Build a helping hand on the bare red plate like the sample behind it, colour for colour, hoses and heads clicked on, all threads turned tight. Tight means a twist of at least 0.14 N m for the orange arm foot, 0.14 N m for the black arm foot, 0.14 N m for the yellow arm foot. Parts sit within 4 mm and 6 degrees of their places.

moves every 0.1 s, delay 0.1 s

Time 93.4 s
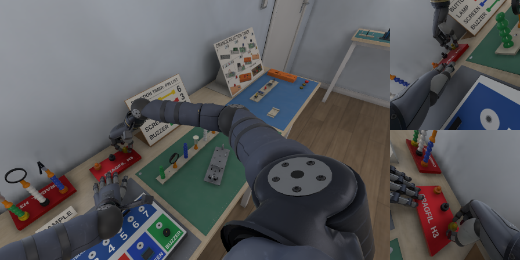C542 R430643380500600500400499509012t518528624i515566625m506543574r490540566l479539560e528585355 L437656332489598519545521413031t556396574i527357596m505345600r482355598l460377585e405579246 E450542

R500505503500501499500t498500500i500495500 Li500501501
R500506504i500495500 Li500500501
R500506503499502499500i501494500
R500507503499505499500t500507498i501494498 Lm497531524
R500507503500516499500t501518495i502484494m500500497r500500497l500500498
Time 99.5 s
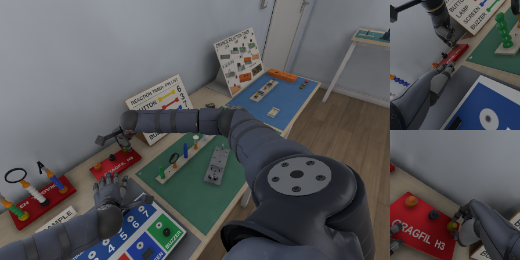C542 R431643381500600500433500574005t506533622i519561624m507545563r489543556l478541551e527586355 L437656332489598519545521413031t556396574i527356597m504345600r482355598l460377585e405579246 E450542

R499506501500507499500t520526490
Rt522526490 Li500501500
hold
Rt523526489
hold
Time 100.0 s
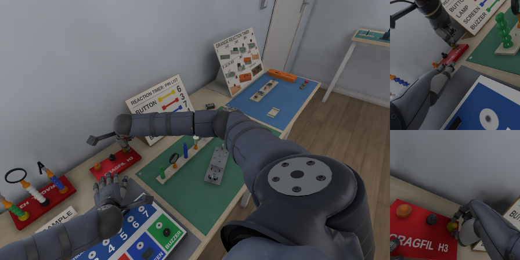C542 R431643381500600501445499583004t505534622i519561624m507545563r489543556l478541551e525587354 L437656332489598519545522413030t556396574i527357597m504345600r482355598l460377585e405579246 E450542

hold
R498506501499500500500t512513497i499489496 Lm497530524
R498506501499499500500t499500500i500499500 Lr502511510
R499506501499499499500t500498500i500501500
R499504501500499499500i501501500
R499492501i500501500
